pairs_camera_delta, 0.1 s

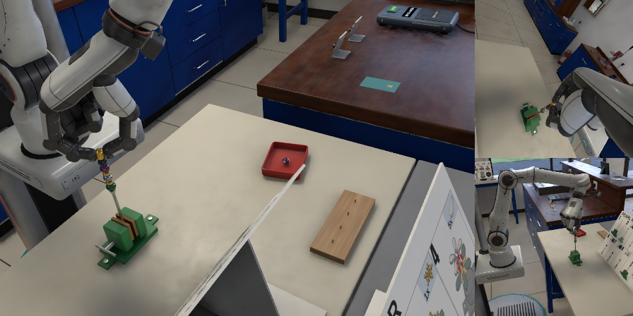R -209 0 667, 8 79 61, -98 16 -8, 0, tips 24 51 154, 26 80 156, 9 64 90, -14 60 80, -31 59 72. Camera 579, -8 -79 -61

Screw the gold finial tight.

position x=+0 y=+1 z=+0 rotation rx=+0.6 ry=+2.5 rz=+2.1 thumb thumb_x=+2 thumb_y=+6 thumb_z=-3 index index_x=+1 index_y=-3 index_z=-2 middle middle_x=+0 middle_y=+0 middle_z=+0 ring ring_x=+0 ring_y=+0 ring_z=+0 little little_x=+1 little_y=+0 little_z=+1
